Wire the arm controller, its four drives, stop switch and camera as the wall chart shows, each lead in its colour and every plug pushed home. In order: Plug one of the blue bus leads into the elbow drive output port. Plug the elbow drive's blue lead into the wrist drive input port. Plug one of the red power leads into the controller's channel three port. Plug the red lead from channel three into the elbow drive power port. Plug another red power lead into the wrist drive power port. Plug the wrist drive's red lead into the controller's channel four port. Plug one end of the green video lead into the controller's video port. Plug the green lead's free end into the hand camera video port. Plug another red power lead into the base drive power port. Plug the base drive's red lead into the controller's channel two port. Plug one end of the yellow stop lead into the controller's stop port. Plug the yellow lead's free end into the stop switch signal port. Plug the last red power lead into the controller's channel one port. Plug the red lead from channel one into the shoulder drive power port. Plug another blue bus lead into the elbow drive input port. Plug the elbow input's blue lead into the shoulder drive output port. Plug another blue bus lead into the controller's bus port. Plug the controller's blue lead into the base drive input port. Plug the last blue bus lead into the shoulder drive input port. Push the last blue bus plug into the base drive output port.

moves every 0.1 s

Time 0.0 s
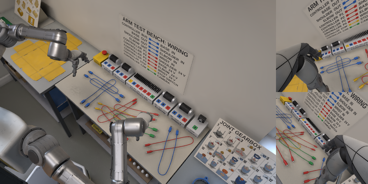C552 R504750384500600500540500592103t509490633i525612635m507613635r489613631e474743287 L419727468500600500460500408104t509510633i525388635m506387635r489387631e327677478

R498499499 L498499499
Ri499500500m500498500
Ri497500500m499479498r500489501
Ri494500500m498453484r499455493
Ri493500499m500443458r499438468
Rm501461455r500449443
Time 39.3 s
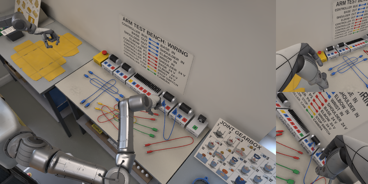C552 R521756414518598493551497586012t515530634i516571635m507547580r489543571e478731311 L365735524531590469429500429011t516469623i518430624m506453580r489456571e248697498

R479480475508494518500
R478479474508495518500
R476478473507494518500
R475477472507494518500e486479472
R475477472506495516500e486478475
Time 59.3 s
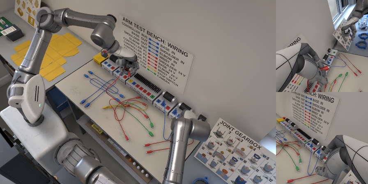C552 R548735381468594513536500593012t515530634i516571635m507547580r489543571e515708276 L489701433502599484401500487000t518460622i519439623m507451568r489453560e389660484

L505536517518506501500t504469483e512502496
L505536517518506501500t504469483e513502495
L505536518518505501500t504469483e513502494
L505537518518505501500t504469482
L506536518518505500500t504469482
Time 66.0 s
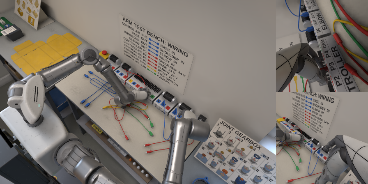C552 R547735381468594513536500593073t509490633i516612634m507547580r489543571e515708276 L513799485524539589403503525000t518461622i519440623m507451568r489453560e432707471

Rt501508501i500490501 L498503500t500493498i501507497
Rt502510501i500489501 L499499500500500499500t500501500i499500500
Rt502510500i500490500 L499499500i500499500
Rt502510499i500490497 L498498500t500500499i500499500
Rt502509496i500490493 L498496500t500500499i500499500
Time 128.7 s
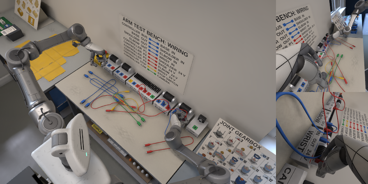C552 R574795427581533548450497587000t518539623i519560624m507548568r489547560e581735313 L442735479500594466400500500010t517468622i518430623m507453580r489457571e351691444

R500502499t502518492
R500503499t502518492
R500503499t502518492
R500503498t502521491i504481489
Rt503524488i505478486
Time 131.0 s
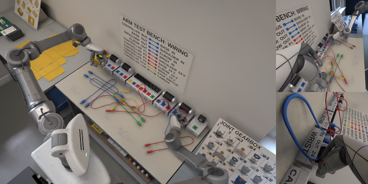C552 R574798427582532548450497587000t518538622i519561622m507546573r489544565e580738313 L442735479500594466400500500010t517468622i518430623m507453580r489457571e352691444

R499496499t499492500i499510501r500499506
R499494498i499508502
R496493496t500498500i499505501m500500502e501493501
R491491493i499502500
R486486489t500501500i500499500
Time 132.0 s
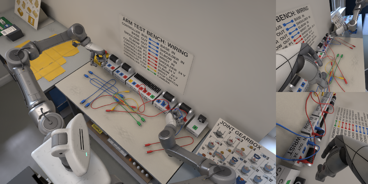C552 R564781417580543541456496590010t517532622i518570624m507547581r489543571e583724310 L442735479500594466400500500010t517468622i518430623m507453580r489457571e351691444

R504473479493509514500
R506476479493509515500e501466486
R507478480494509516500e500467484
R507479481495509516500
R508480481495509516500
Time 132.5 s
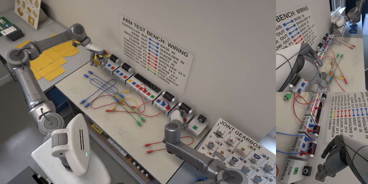C552 R567769406569569523472497596010t517532622i518570624m507547581r489543571e584706299 L442735479500594466400500500010t517468622i518430623m507453580r489457571e352691444

R509482481495509516500
R509482481496509516500
R509483482497509516500
R509483482497509516500
R510484481497509516500
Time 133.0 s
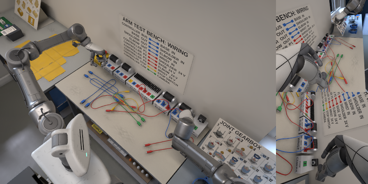C552 R571761396547588507489498599010t517532622i518570624m507547581r489543571e582694287 L442735479500594466400500500010t517468622i518430623m507453580r489457571e352691444

R510484481498509516500
R510484481499509516500
R511484481500509516500e493485478
R511485480500509516500
R511485479500509516500
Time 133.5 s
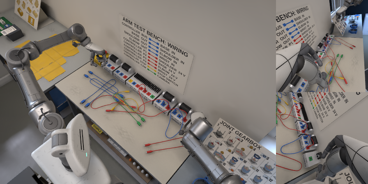C552 R575753385519598500507498600010t517532622i518570624m507547581r489543571e578686273 L442735479500594466400500500010t517468622i518430623m507453580r489457571e352691444

R511485479501509516500
R512484478502509516500
R512484477502508516500
R512484476502508516500
R513483475503509516500
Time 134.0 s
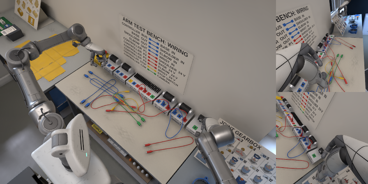C552 R580746375491600503522499598010t517532622i518570624m507547581r489543571e574684259 L442735478500594466400500500010t517468622i518430623m507453580r489457571e352691444

R514482473504509515500
R514481471504508514500
R512483474502505510500
R509486479501502506500
R505491487
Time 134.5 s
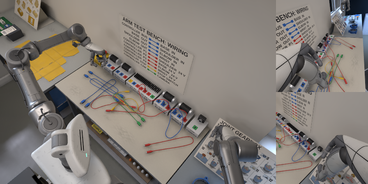C552 R586736360468594512535500594010t517532622i518570624m507547581r489543571e568686245 L442735478500594466400500500010t517468622i518430623m507453580r489457571e352691444

R502496495
hold
hold
R499500499
R499500499500501500500
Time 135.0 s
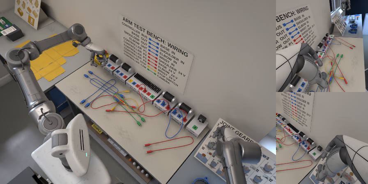C552 R587735359468594512535500594010t517532622i518570624m507547581r489543571e568686245 L442735479500594466400500500010t517468622i518430623m507453580r489457571e352691444

B500498500
B500488499
B500472498
B499460498
B499455498
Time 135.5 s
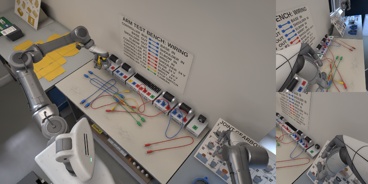C552 R594735352468594512536500593010t517532622i518570624m507547581r489543571e575686236 L450735472500594465400500500010t517468622i518430623m507453580r489457571e360691437

R502500495 B499458497
B500470498
B500486499
hold
hold
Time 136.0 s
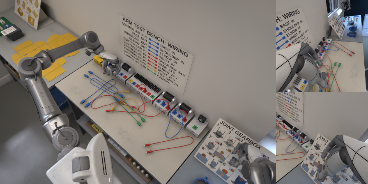C552 R605735341468594513537500593010t517532622i518570624m507547581r489543571e585686227 L461735462499594466400500501010t517468622i518430623m507453580r489457571e370691428

hold
hold
hold
hold
hold
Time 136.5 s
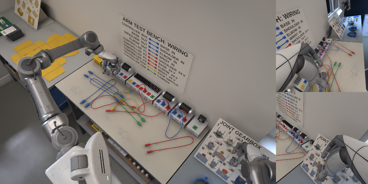C552 R605735340468594513537500593010t517532622i518570624m507547581r489543571e584686226 L462735461499594466400500501010t517468622i518430623m507453580r489457571e370691428

hold
L499510497500505500500t500501500
L500521494499511500500
L500527493498515500500
L500529494498517500500
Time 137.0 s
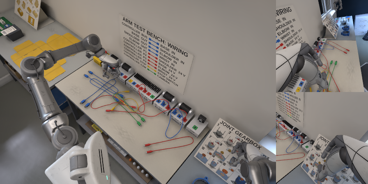C552 R605735341468594513537500593010t517532622i518570624m507547581r489543571e584686227 L461743460495593465401500515010t517468622i518430623m507453580r489457571e373693431

L500529494498518501500
L500527494498518501500
L500525494499519501500
L500524494499519501500
L500523494498518501500
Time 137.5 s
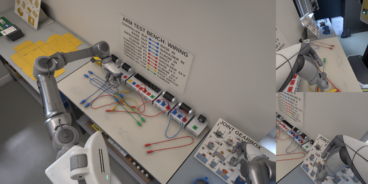C552 R604735341468594513537500593010t517532622i518570624m507547581r489543571e584686227 L461757458482592466411500546010t517468622i518430623m507453580r489457571e384699438

L500522494498518501500
L500522494499519501500
L500522494499519502500e527510511
L500522494499519502500e528509510
L501522495499518502500
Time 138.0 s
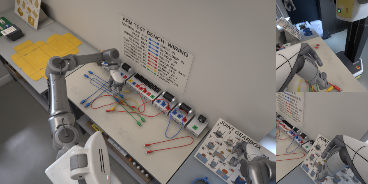C552 R605735341468594513537500593010t517532622i518570624m507547581r489543571e584686227 L460771455468591472436501577010t517468622i518430623m507453580r489457571e396704443

L501523495499519502500
L500523495500519502500
L499524494500518502500
L499525494500518502500
L500526494500519502500
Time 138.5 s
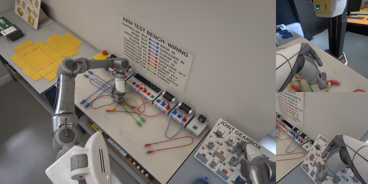C552 R605735341468594513537500593010t517532622i518570624m507547581r489543571e584686226 L460785453457589485466500594010t517468622i518430623m507453580r489457571e409711447

L500528494500519502500
L500531495500518502500
L500531495500517501500
L499528496500511501500
L499522497500505500500
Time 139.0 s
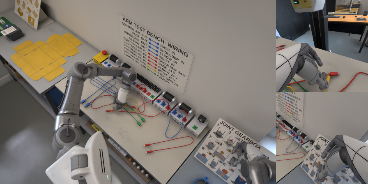C552 R605735341468594513537500593010t517532622i518570624m507547581r489543571e584686226 L460801451451587498497500600010t517468622i518430623m507453580r489457571e420719448

L499513499500502500500
hold
hold
hold
hold
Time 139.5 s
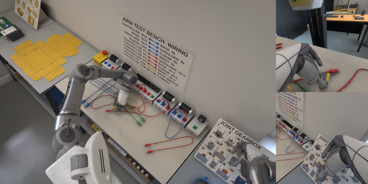C552 R605735341468594513537500593010t517532622i518570624m507547581r489543571e584686226 L460805451451587499498500600010t517468622i518430623m507453580r489457571e421721448

L493503498500503500500
L486507497500506500500
L483511497500509500500
L483513496500510500500e500501500
L486514497500506500500
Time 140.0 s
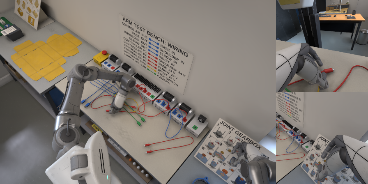C552 R605735341468594513537500593010t517532622i518570624m507547581r489543571e584686226 L453810450451587505511500599010t517468622i518430623m507453580r489457571e419722448

L491513498
L495511499
L497508499
hold
L499501499t500500501i500500501
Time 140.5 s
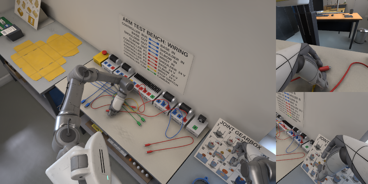C552 R605735341468594513537500593010t517532622i518570624m507547581r489543571e584686226 L451815450451587506512500599010t517468621i518431623m507453580r489457571e419724448

Lt500499500i500501500
Lt500496500i501504499m500500498r500500498
Lt501490498i502509497m500500496r500500497
Lt501481494i503518492r500500497
L499499499t503472488i505526485m500500497r500500497
Lt502477490i504521488m500500497r500500497
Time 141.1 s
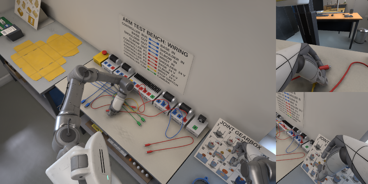C552 R605735341468594513537500593010t517532622i518570624m507547581r489543571e584686226 L451815450451587506512500599000t518460620i519438621m507453576r489457568e419724448

Lt501483494i503516492m500500497r500500497
Lt501488497i502512496m500500497r500499497
Lt501489497i501511495m500500497r500499497
Lt500489496i500512494m500500497r500499497
L499498499t501488496m500500497r500499497
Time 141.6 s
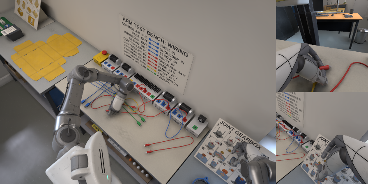C552 R605735341468594513537500593010t517532622i518570624m507547581r489543571e584686226 L451815450451587506512500599000t518461621i519438622m507453571r489455563e419724448

L499493499t501488496m500499498
L500485500t500488496m500499498r500499499
L501477500500500499500t500488495m500498499r500498499
L502472501500498497500t500488495m500499499
L504468502500494492500t500488495
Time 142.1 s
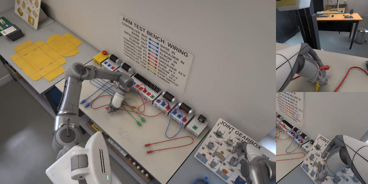C552 R605735341468594513537500593010t517532622i518570624m507547581r489543571e584686226 L452806450453588505511500599000t518461621i519438622m507451568r489453560e415718448

L506466503499491488500t500488496
L508469505499489487500t501485494i503515492
L510473505500489486500t501482492i504518490
L512477505501489485500t502478491i505521488
L514480506501489486500t502476489i505523486
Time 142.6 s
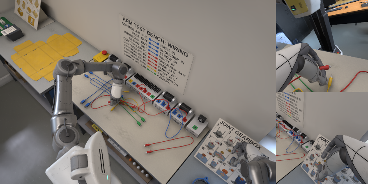C552 R605735341468594513537500593010t517532622i518570624m507547581r489543571e584686226 L457791452474597499494499600000t518461621i519438622m507451567r489453560e401710445

L515483506501489486500t503473487i506525483
L515485506502489485500t503472486i506526482
L516488506503489485500t503472486e484494495
L516490505504488486500t502472486
L517492505505488486500t502472486
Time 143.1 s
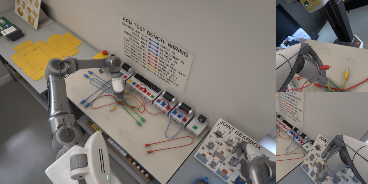C552 R605735341468594513537500593010t517532622i518570624m507547581r489543571e584685226 L468783456503600501470500596000t518460620i519438622m507451567r489453560e392707443

L517494505505489486500t502472486
L517495506506489486500t502473486
L517496505506489486500t502473486
L518497505507489486500t502473487
L518498505508489487500t502473487
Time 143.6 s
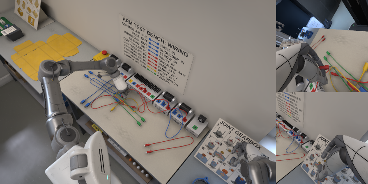C552 R605735341468594513537500593010t517532622i518570624m507547581r489543571e584686227 L480780460526595515451500587000t518460620i519438622m507451567r489453560e384707440

L519499504508489487500t502473487
L519500504508489487500t502473486
L519500505509489488500t502473486
L519501505510489488500t502473487
L520502505511489488500t502473487
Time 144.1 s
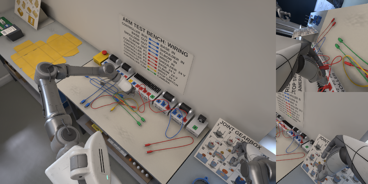C552 R605735341468594513537500593010t517532622i518570624m507547581r489543571e584686227 L491779465541584536433500575000t518460620i519438622m507451567r489453560e380710438

L521503505511489489500t502473487
L522504505511489490500t502473486i506527481
L523505506512489490500t502473486
L524506506512489490500t502473487
L524509507512489491500t502473487
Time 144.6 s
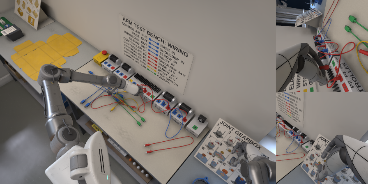C552 R605735341468594513537500593010t517532622i518570624m507547581r489543571e584686227 L504781470544566561419500559000t518460620i519438622m507451567r489453560e384715440

L526513508513489492500t502473487
L526516509513489493500t502473486
L523519509510492495500t503471486i506528481
L518520508507495497500t503471486
L512517506504497498500t503471486
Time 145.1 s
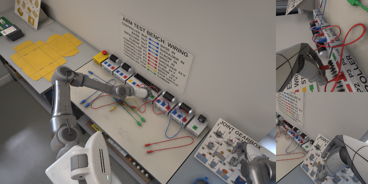C552 R605735341468594513537500593010t517532622i518570624m507547581r489543571e584686227 L517789476539548579410500544000t518459620i519438622m507451567r489453560e398724445

L507513505502499499500t503471486
L502507502t503473487i506526483
Lt502478490i504522487m500500499r500500499
Lt501483494i503518491m500499498r500499498
L500499499t501488496i503513494r500500499
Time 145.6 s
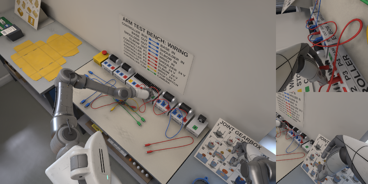C552 R605735341468594513537500593010t517532622i518570624m507547581r489543571e584686226 L518793478538547580410500543000t518460621i521438623m507451566r489453559e400728445

Lt501487496m500500501
Lt501486495i499514493r500500501
Lt501486495
L500499500498500499500t501486494i501515492
L500500502496500497500t501486494r500501501
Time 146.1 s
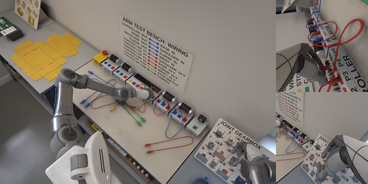C552 R605735341468594513537500593010t517532622i518570624m507547581r489543571e584686226 L519793478539547579410500544000t518460622i519437623m507451567r489453559e400728445

L500500503495500496500t501486494
L499500502494500496500t501486495
L500500502494500496500t501486495
L500500502495500496500t501486495
L500500502495500496500t501486494
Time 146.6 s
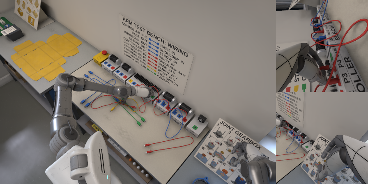C552 R605735341468594513537500593010t517532622i518570624m507547581r489543571e584686226 L519794480542553574410512543000t518460622i520438623m507451567r489454560e396736444

L500500502494501495500t501485494
L499501502t501485494
L498503501499500499500t501484494i502517492
L500502500t501485494i502516492
L500503499t501486494i500515492
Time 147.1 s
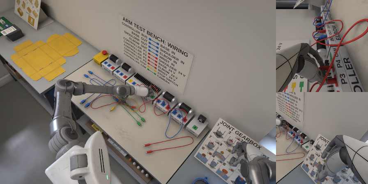C552 R605735341468594513537500593010t517532622i518570624m507547581r489543571e584686226 L519795480545555570411518542000t518460622i522438624m507451567r489454560e394745441

L500504499t501483493i501517491
L499505500t502480492i504520489
L499504501t503477490i504522486
Lt503474488i501525484
Lt503472486i504528481
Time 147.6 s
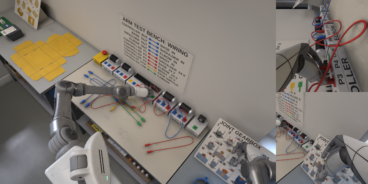C552 R605735341468594513537500593010t517532622i518570624m507547581r489543571e584686227 L519797480545555571411518542000t518460621i519438623m507451567r489454560e394747441

Lt504469484i507530479
Lt504469484
L501503499t504469484
L501505499t504470485
L501508500t504470485
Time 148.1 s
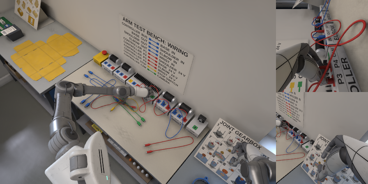C552 R604735341468594513537500593010t517532622i518570624m507547581r489543571e584685227 L519797480545555571411518542000t518459620i519438623m507451567r489454560e394748440

L501510500t504470485
L501510500t503470486
L501510500499500500500t503470486
L501510499t503470486
Lt503470486
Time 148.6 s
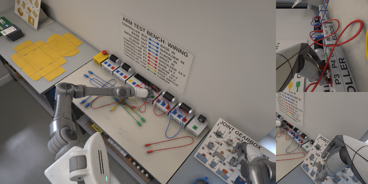C552 R604735340468594513537500593010t517532622i518570624m507547581r489543571e584686227 L519798480544555571411518542000t518459620i519438623m507451567r489454560e394750440

Lt503470486
Lt503470486
Lt503470486
L500504499t503474489i506526482m500501502r500500501
L499501500500500500500t501488496i503513492m500501506r500502505
L499500500t499504501i500498499m500503509r500500507
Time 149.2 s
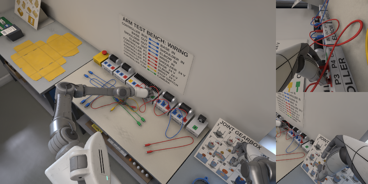C552 R605735341468594513537500593010t517532622i518570624m507547581r489543571e584686227 L519799480544555571411518541000t518459620i520437623m507452572r489455564e394749440

L500499499t499509502i499493500m500501509r500502508
L500498499t498510503i498493501m500500507
L499495500t498509503m500500502r500502504
L497492498t499507502i500499500m500500502
L495490494t499506501
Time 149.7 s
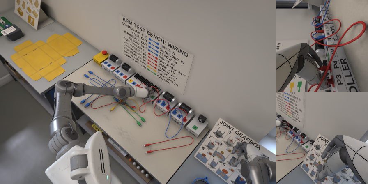C552 R605735341468594513537500593010t517532622i518570624m507547581r489543571e584686227 L519797480544555571411518541012t516470623i518430624m507454580r489457571e394747441

L493486490e497476505
L491480487t501498499e495470505
L489475485e492469503
L487472483t501497499e489466501
L486470484t500498500e488467499
